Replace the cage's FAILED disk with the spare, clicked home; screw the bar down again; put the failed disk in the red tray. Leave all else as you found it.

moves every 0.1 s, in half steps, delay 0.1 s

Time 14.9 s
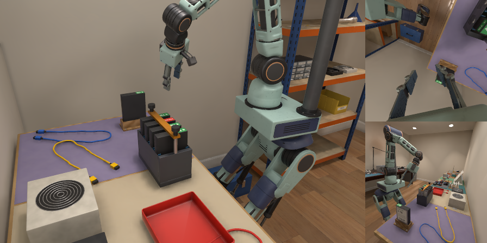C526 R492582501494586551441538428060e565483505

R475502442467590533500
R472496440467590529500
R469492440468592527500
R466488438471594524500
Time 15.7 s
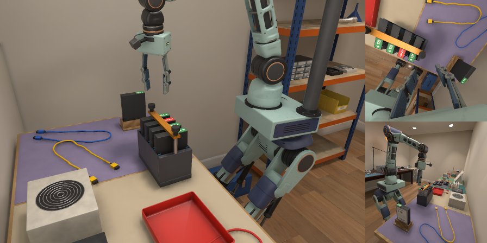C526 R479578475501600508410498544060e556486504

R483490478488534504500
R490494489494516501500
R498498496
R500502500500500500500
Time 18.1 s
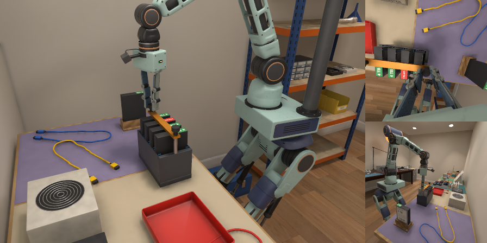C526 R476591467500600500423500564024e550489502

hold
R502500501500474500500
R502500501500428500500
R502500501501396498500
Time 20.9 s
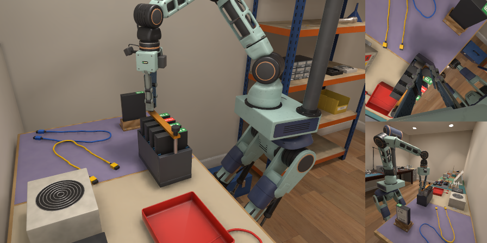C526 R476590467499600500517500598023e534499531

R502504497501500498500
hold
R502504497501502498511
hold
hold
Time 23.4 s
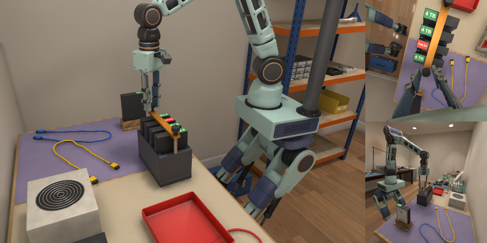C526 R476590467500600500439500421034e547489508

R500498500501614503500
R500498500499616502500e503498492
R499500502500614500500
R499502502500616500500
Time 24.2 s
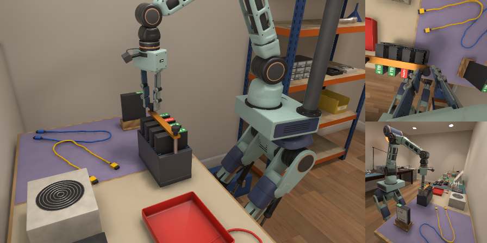C526 R476590467500600500423500564034e550488502

hold
hold
R500500500500498500466
hold
hold
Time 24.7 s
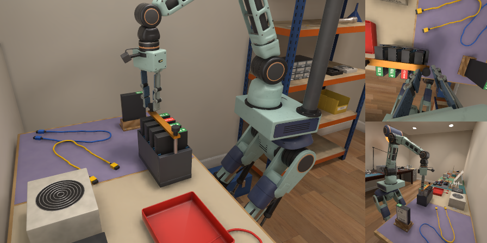C526 R476590467500600500423500563032e550488502

hold
hold
hold
R501500498500474500500
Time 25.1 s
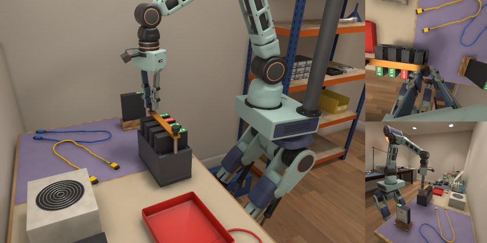C526 R476590467500600500422500563023e550488502

R501500498500428500500
R501500498500396500500
R501500498501386498500
R500500500501386498500e491502518
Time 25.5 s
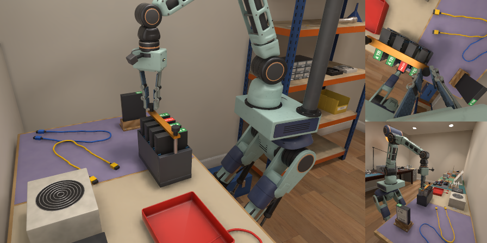C526 R476590467500600500402500522023e550488503

R500500500499384497500
R500500500499384497500
R501500498500384496500
R501500498500384496500
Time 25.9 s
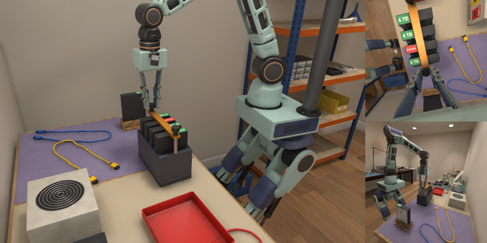C526 R476590467499600500420499440023e548489507

R501500498502384497500
R501500498502384497500e484508521
R501500498502386497500
R501500498502384497500
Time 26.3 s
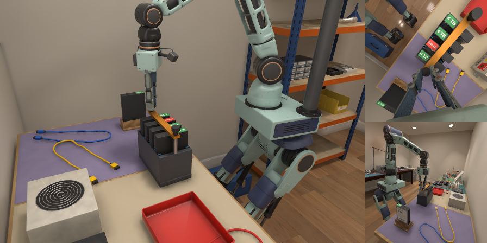C526 R476590467499600499495499400023e547489510

R501500498501386498500
R501500498501386498500
R501500498501384498500e482510524
R501500498501384498500
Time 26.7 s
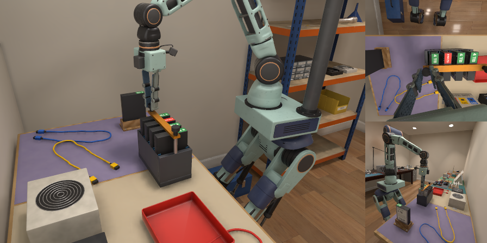C526 R476590467500600499573500432023e544491514

R501500498501384498500
R501500498501384498500
R501500498499386497500e478516531
R501502498500384496500
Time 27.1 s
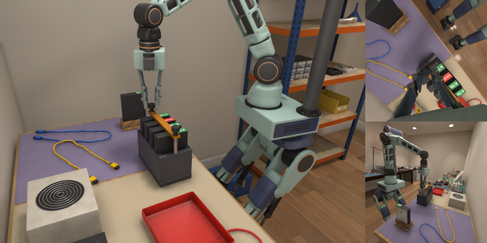C526 R476590467499600500599501513023e541493520

R501502498500384496500
R502502497500384496500e470526536
R502502497500386496500
R502502497499410497500
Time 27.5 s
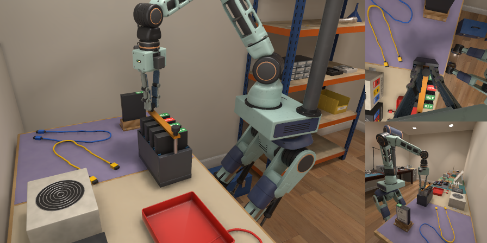C526 R476590467499600500554500584023e536497527

R502502497501458498500
R502502497501490498500
hold
hold
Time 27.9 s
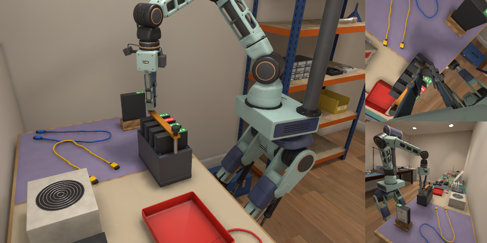C526 R476589467499600500516500599023e533499531

R502502497501500498511
hold
hold
hold
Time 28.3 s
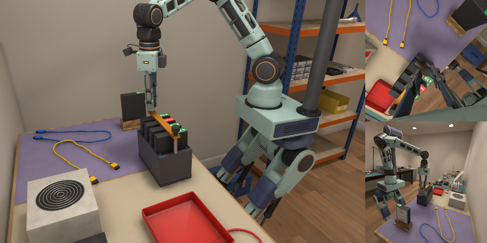C526 R476590467500600500515500599034e533500531

R499500502500528500500
R499500502500574500500
R500500500501604503500
R500498500501614503500e524480470
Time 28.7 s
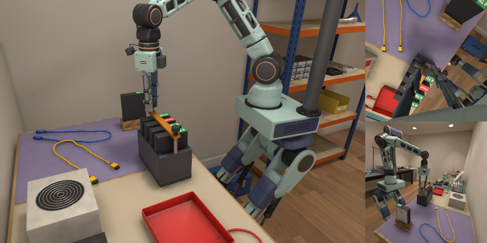C526 R476590467500600500540500592034e535498528

R500498500499616502500
R499500502499616502500
R500500500502614501500
R500498500502614501500
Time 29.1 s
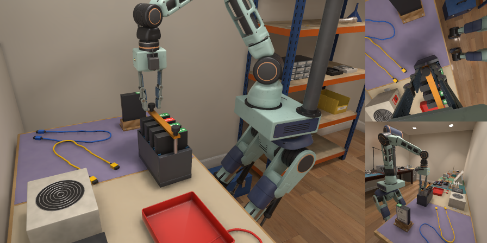C526 R476590467500600500596500528034e540494521

R499498502499614502500
R499500502499614502500
R500500500500614500500e509494482
R500500500502614501500
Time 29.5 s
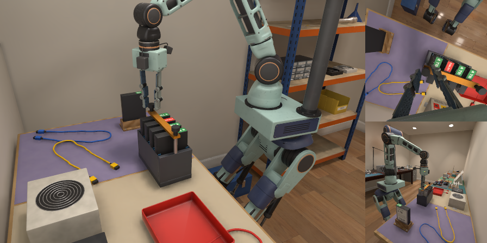C526 R476590467500600500583500445034e544491515

R500500500502616501500
R501500498499614502500
R500500500501614503500
R501498503502614501500
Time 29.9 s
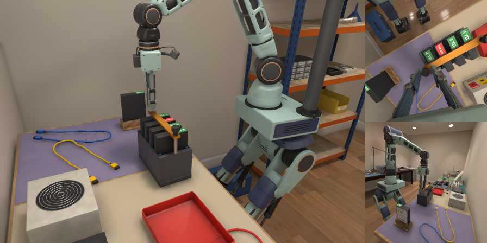C526 R476590467500600500511500401034e546490511

R500500500499614502500
R500500500499616502500e505496492
R500500500502616501500
R500500500502614501500
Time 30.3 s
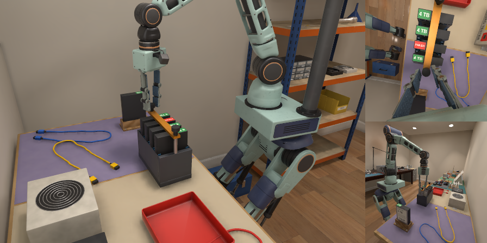C526 R476590467500600500431500428034e548489507

R500500500499614502500
R500498500499616502500
R500500500501614503500
R500500500501614503500
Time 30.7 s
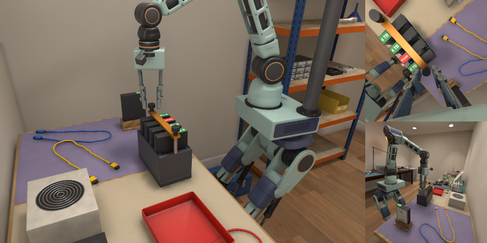C526 R476590467500600500400500506034e549488504

R500500500500588500500
R500500500500542500500
hold
hold
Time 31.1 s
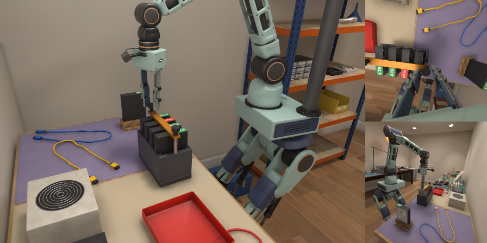C526 R476590467500600500423500563034e550488502

hold
R500500500500500500466
hold
hold
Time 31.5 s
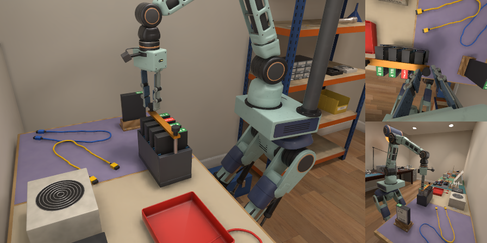C526 R476590467500600500423500564031e550488502

hold
hold
hold
R500500500500474500500
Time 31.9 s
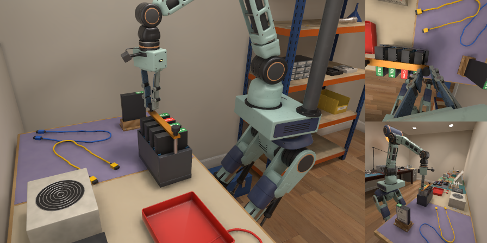C526 R476590467500600500423500564023e550488502

R500500500501428498500
R500500500499396497500e491504518
R500500500499386497500
R500500500499384497500
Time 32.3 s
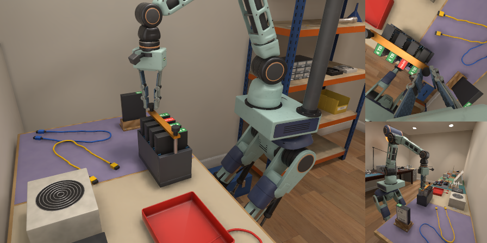C526 R476590467499600500401499512023e550488503

R501500498499384497500
R501500498500384496500
R501502498502384497500
R500502500502386497500e485504519
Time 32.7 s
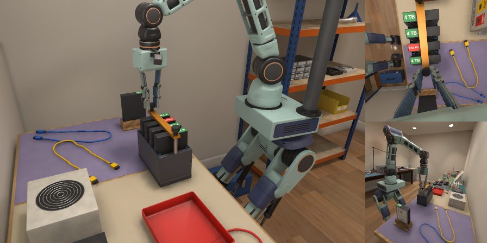C526 R476590467499600500428499431023e549489506

R500502500500386496500
R500502500500384496500
R501502498501384498500
R501502498501384498500
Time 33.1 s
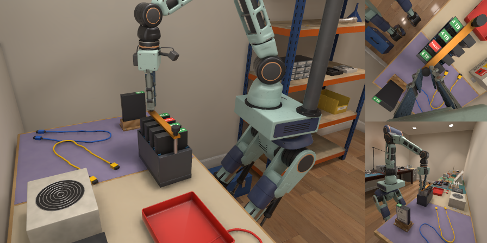C526 R476590467500600499506499400023e546489510

R501502498501384498500e483510523
R501502498501386498500
R501502498501386498500
R501502498502384497500
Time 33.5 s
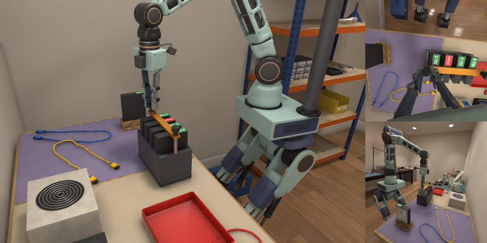C526 R476589467499600499580500441023e544491515

R501502498502386497500
R501504498499384497500e478514531
R501504498499386497500
R501504498500384496500
